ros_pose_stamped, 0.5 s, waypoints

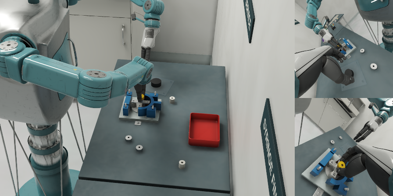R 419 1 75, 0 0 -100, -1 100 0, 21, tips 16 29 124, 23 65 125, 7 65 125. L 420 201 111, 0 0 -100, 0 100 0, 63, tips 15 -8 124, 24 -86 126, 7 -86 125. Base. Camera 601 -1296 1062, -9 79 -61, 99 12 0
right_pose: {position: {x: 0.4194, y: 0.0013, z: 0.0747}, orientation: {x: 0.004, y: -1.000, z: 0.001, w: 0.002}}
right_gripper: {position: 0.0211}
right_thumb: {thumb_x: 0.0162, thumb_y: 0.0288, thumb_z: 0.1241}
right_index: {index_x: 0.0233, index_y: 0.0649, index_z: 0.1247}
right_middle: {middle_x: 0.0068, middle_y: 0.0650, middle_z: 0.1246}
left_pose: {position: {x: 0.4198, y: 0.2013, z: 0.1107}, orientation: {x: -0.002, y: 1.000, z: -0.001, w: 0.001}}
left_gripper: {position: 0.0630}
left_thumb: {thumb_x: 0.0146, thumb_y: -0.0077, thumb_z: 0.1245}
left_index: {index_x: 0.0243, index_y: -0.0857, index_z: 0.1257}
left_middle: {middle_x: 0.0068, middle_y: -0.0858, middle_z: 0.1255}
base: {forward: 0.0000, left: 0.0000, turn_left: 0.000}

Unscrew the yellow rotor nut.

right_pose: {position: {x: 0.4214, y: 0.0015, z: 0.0747}, orientation: {x: 0.475, y: -0.880, z: 0.001, w: 0.000}}
right_gripper: {position: 0.0062}
right_thumb: {thumb_x: 0.0152, thumb_y: 0.0448, thumb_z: 0.1191}
right_index: {index_x: 0.0223, index_y: 0.0588, index_z: 0.1236}
right_middle: {middle_x: 0.0057, middle_y: 0.0580, middle_z: 0.1225}
left_pose: {position: {x: 0.4201, y: 0.2012, z: 0.1101}, orientation: {x: -0.002, y: 1.000, z: -0.001, w: 0.001}}
left_gripper: {position: 0.0629}
left_thumb: {thumb_x: 0.0147, thumb_y: -0.0077, thumb_z: 0.1245}
left_index: {index_x: 0.0242, index_y: -0.0859, index_z: 0.1257}
left_middle: {middle_x: 0.0068, middle_y: -0.0860, middle_z: 0.1255}
